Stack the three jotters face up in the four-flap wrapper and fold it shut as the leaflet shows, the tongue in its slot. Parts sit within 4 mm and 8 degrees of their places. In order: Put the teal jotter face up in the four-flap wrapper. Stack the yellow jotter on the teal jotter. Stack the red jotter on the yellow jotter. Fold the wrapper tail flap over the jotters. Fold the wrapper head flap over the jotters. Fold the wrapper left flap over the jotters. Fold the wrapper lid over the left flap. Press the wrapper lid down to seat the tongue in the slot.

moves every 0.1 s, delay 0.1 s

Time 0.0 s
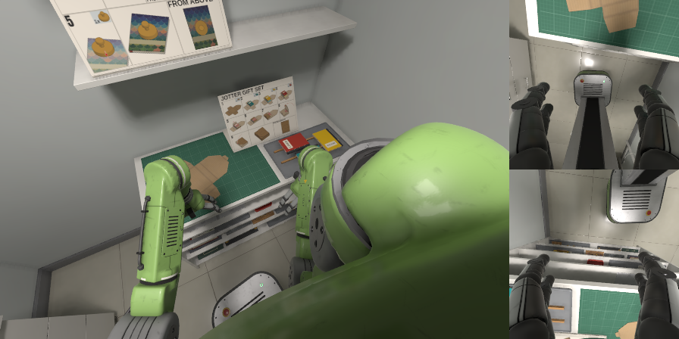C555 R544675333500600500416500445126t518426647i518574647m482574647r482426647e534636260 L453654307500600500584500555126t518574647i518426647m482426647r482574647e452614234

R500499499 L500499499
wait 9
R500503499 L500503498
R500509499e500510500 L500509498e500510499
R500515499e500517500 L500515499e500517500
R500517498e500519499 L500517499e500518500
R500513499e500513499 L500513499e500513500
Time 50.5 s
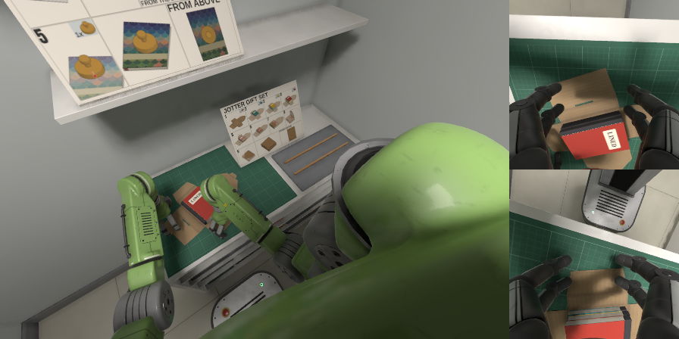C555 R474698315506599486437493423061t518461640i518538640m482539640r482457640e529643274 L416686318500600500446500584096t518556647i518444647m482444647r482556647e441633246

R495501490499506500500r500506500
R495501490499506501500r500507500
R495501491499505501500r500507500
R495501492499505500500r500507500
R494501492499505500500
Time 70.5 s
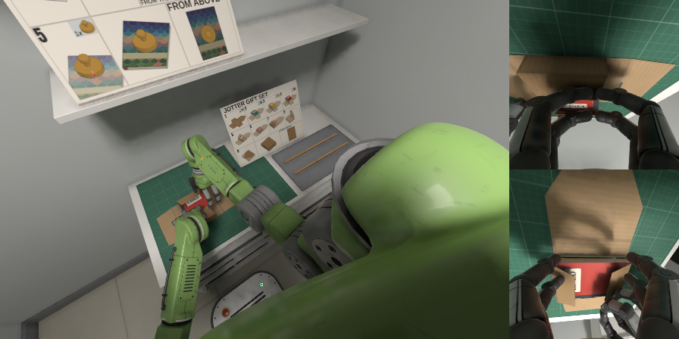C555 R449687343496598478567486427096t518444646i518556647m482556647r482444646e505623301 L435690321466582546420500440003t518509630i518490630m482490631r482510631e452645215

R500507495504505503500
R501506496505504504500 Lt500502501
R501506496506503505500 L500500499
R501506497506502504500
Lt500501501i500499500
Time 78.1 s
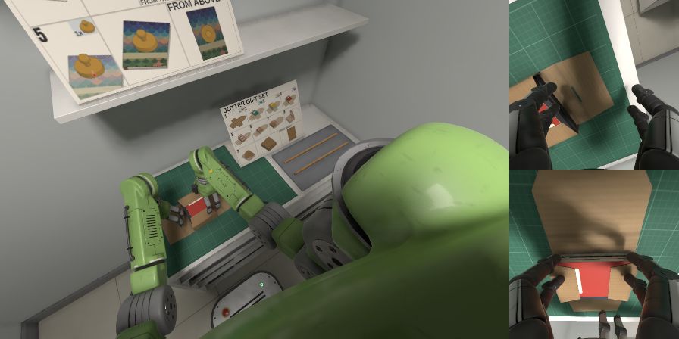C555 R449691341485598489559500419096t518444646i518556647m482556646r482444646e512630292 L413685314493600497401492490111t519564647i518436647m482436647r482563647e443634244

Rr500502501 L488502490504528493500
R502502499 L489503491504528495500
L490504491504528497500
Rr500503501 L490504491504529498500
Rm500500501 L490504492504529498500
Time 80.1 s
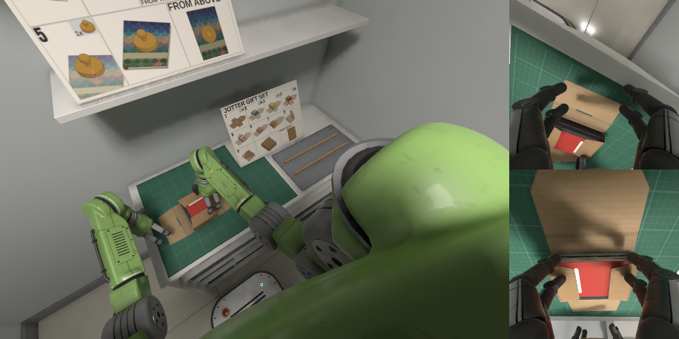C555 R450690340486598489559500419096t518444646i518556647m482556647r482446647e513630292 L406688307513599505411509545081t519550647i518453647m482453647r482547647e438634238

R503501502 L510499504495471497500t500493497m500505494r500495495
Rr500499500 L510502503495471496500t500492494m500502497r500498496
R502502501m500499500r500499499 L510503503495470496500t500500501i500505499m500505499r500495499
L510504503494470497500t500490501i500516496m500516496r500483495
R501502500 L510505503494471497500t500497498i500501500m500501500r500499500
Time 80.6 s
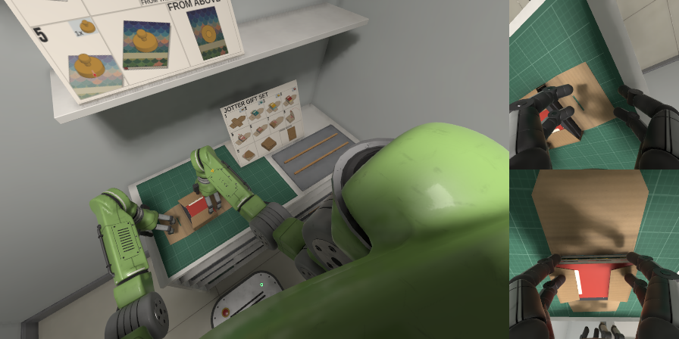C555 R450690341486598489559500419096t518444646i518556647m482556647r482445647e513630292 L411689309517598504402517489062t518543645i518464640m482464640r482537640e439635240

R501503500r500499500 L510505503495472497500t500491496i500505499m500505499r500495499
L509505503496473497500t500489494i500510497m500510497r500490497
R502503500 L507504502497479497500t500503498i500492501m500493501r500507501
R501504500 L505502501498487498500
L503501500499493499500
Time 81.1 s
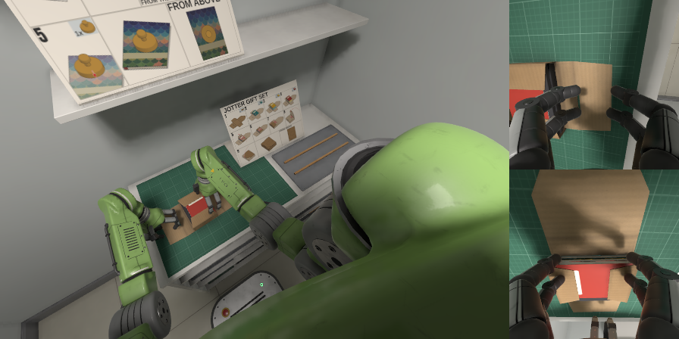C555 R450691341485598489559500419096t518444646i518556647m482556646r482444646e513630292 L416692311520598504419519445048t518534640i518469639m482469639r482531639e439637240

Rm500499500 Lr500505500
hold
hold
Rm500498501
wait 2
L503505501
L505511503
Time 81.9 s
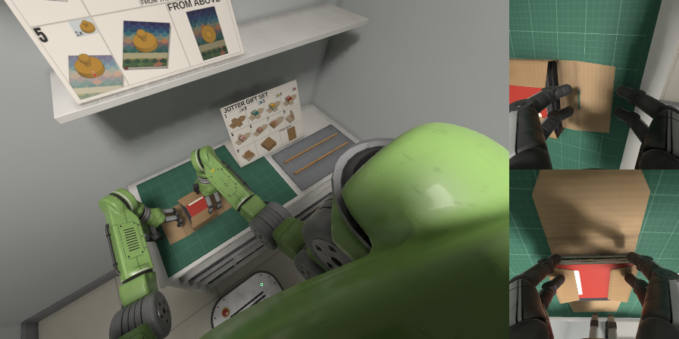C555 R450691341485598489559500419096t518444646i518556647m482557646r482444646e513630292 L416692311521598504421519442062t518539640i518461640m482461640r482539640e439637240

L504513502
L502510501
L503505501
Rm500497501r500500501 L505501502
L506501503
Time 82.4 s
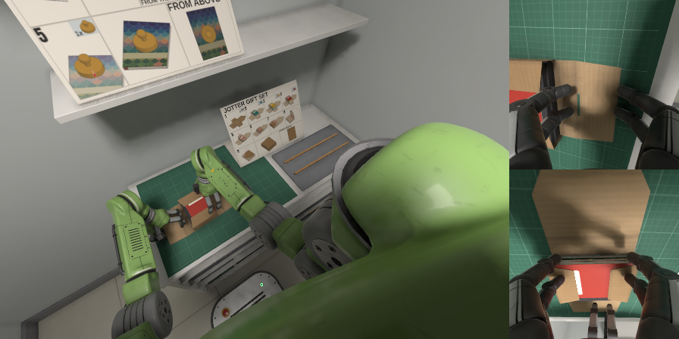C555 R450691341485598489559500419096t518444646i518556647m482557646r482444646e513630292 L417697312520598504421519442062t518539640i518461640m482461640r482539640e440638241

L505501503
L504502501r500495501
Lr500493501
Lr500492501
Lr500491501
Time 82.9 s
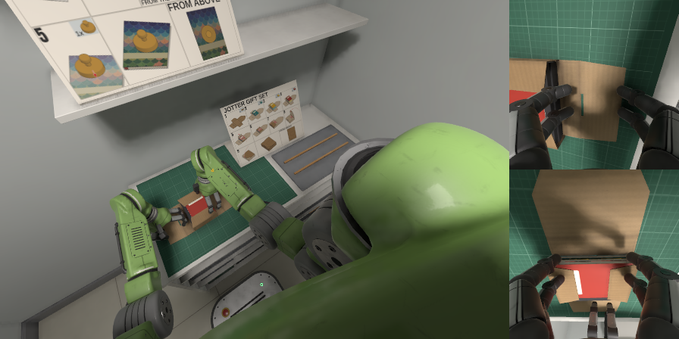C555 R450691342485598489559500419096t518444646i518556647m482556647r482443647e513630293 L419697313519598504421518442062t518539640i518461640m482461640r482544640e440638241

Lr500490501
Rr500501500 Lr500489501
Lr500488500
L503502501499501499500r500487500
L503501501r500487500
L504500501499500500500r500486500
L504499501499500501500r500485499
Rr500501500 L504496501497501503500r500484498
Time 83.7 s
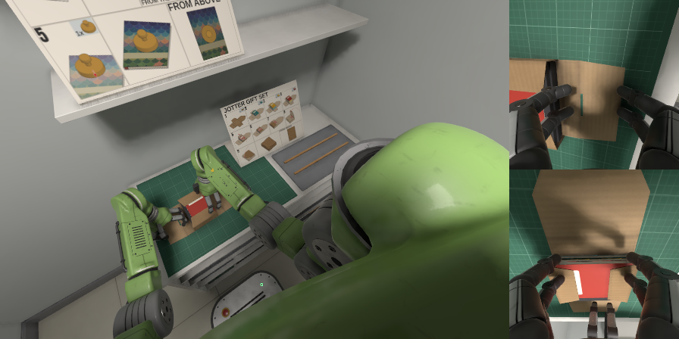C555 R450691342485598489559500419096t518444646i518556647m482556647r482444647e513630293 L419697313518598503421516441062t518539640i518461640m482461640r482544641e440638242

R502504499 L505493502496501504500r500483498
L506492503496501505500r500483497
L507492503496501506500r500482497
Rm500497501 L507492503495501506500r500482496
L508493504495501506500r500481496
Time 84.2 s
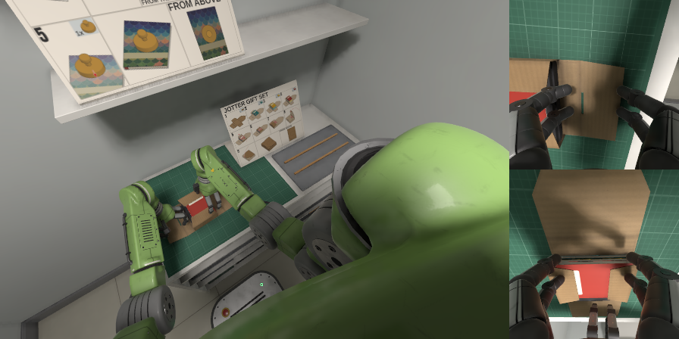C555 R451691342486598489559500419096t518444646i518556647m482556647r482444646e513630293 L420694314508600496420504441062t518539640i518461640m482461640r482543641e442637244

L508494504495500506500r500481496
L509494505495500505500r500481496
L509494505495501505500r500480495
Rm500497500r500502501 L510495505495501506500
L510496505495501506500r500480495
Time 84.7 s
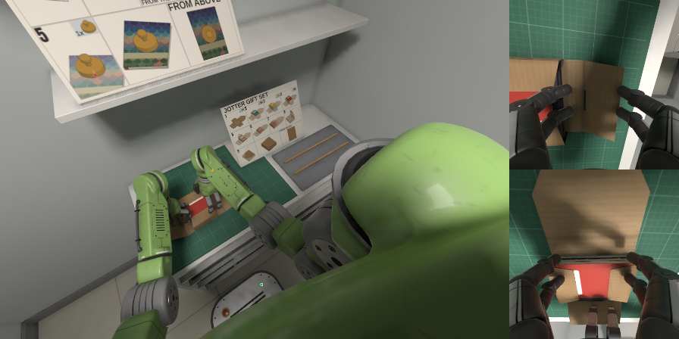C555 R451691342486598489559500419096t518444646i518556647m482556647r482444646e513630293 L421690315496599486420489440062t518539640i518461640m482461640r482542640e444634250

L510497506495501505500r500480496
L510498506495501505500r500480496
Rm500497501 L510499506496501505500
L510500505496501504500
Rr500503501 L508501504496501502500r500480497
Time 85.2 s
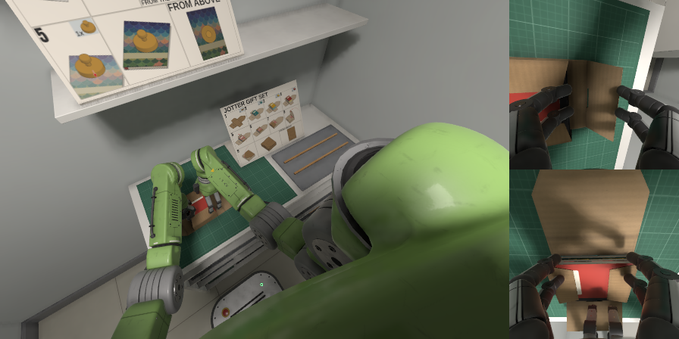C555 R450691342485598490559500419096t518444646i518556647m482555646r482443647e513630293 L424687318483596478423473442062t518539640i518461640m482461640r482540639e446630256

L506502502498501501500
Rm500498501 L504503501499501499500
hold
Rr500503500 L502504499r500481498
hold
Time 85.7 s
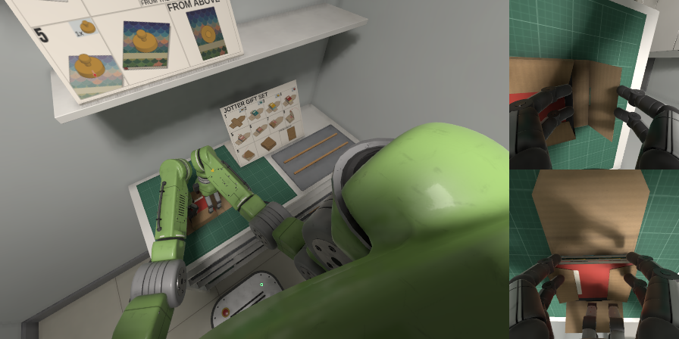C555 R450691342485598489559500419096t518444646i518556647m482556647r482443647e512630293 L426686319479594475425468443062t518539640i518461640m482461640r482539639e447629259

hold
Rr500503501 Lr500482499
L501503499t500503503i500497503m500497503r500484503
L497498496500502498500t500508506i500492506m500491506r500489508
L492492492500504497500t500513506i500487506m500487506r500497510
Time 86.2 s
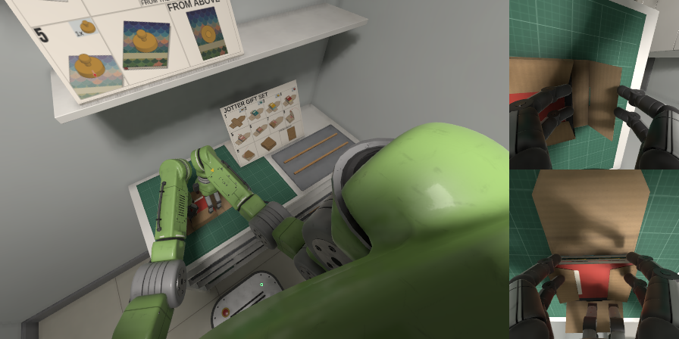C555 R450691342485598489559500419096t518444646i518556647m482556647r482444647e512630293 L426686319479594475425468443064t518540641i518460641m482460641r482539641e447629259

L488493490503512494500t500516503i500485503m500485503r500507507
Rr500502500 L486496490505521491500t500516501i500484501m500484501r500523503
L486499490506525489500r500524498
L485500491506526489500r500518496
L485501491506527490500r500510496
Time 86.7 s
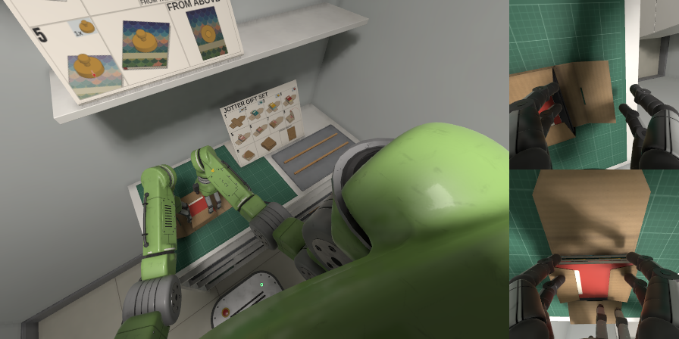C555 R450691341485598489559500419096t518444646i518556647m482556647r482445647e513630292 L420684314485598486408481465108t519562647i518438647m482438647r482554651e445631248

L485501492506527491500
R501503499 L486502492506527492500
L486503492505528493500
Rm500497500r500501500 L487503492505529495500
L487504493505529496500
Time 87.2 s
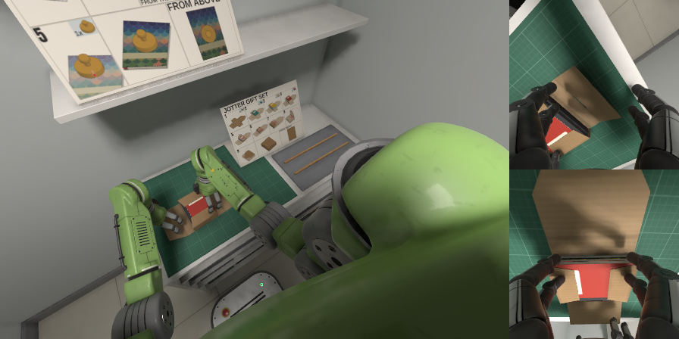C555 R450691341485598489559500419096t518444646i518556647m482556647r482445646e513630292 L412685311499600501401499515111t519564647i518436647m482436647r482564647e442634240

Rr500501501 L488505494504529497500
L488506494504529498500
L488505493504528498500
L489504494504527498500
L492503496503521499500
